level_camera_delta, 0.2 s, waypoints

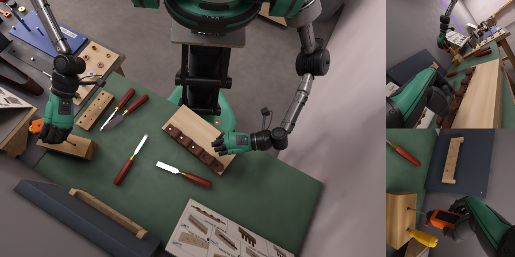R -408 679 227, -72 66 -23, 34 4 -94, 37, tips 15 23 124, 21 75 125, 4 75 125, -13 74 122, -28 73 109. L 114 805 220, -50 87 -1, 87 50 1, 0, tips 21 -44 81, 18 -48 124, 6 -44 74, -10 -40 66, -22 -39 60. Base. Camera 1732, 3 94 33, 100 -4 0

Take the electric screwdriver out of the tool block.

R501510500500500500485t499521495i500489498m500493498r500498499l500498500 L500500501500501499500t500499500i500499500m500500500r500500500l500500500 B500501500
